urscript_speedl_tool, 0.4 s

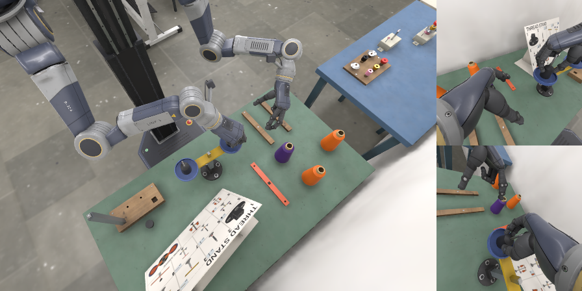R 35 688 329, 0 100 1, 98 0 -21, 23, tips 15 28 124, 24 66 125, 5 67 125, -10 40 62, -21 40 55. L 158 697 429, -57 79 -23, -38 0 93, 96, tips 15 11 124, 24 -103 125, 6 -104 125, -10 -40 66, -22 -39 60. Base. Camera 900, -1 92 40, 100 1 0

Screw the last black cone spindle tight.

speedl(in_tool([-0.001, 0.001, 0.001, 0.00, 0.00, 2.06]), a=5) # right
rq_move(230) # right
set_thumb([-0.003, -0.034, 0.013]) # right
set_index([0.002, 0.018, 0.005]) # right
set_middle([0.002, 0.018, 0.007]) # right
set_ring([0.000, 0.000, -0.005]) # right
set_little([-0.001, 0.000, -0.006]) # right
speedl(in_tool([-0.001, 0.000, 0.000, 0.00, 0.00, 0.00]), a=5) # left
rq_move(0) # left
set_thumb([0.000, 0.000, 0.000]) # left
set_index([0.000, 0.000, 0.000]) # left
set_middle([0.000, 0.000, 0.000]) # left
set_ring([0.000, 0.000, 0.000]) # left
set_little([0.000, 0.000, 0.000]) # left
set_base([0.000, 0.000, 0.000])
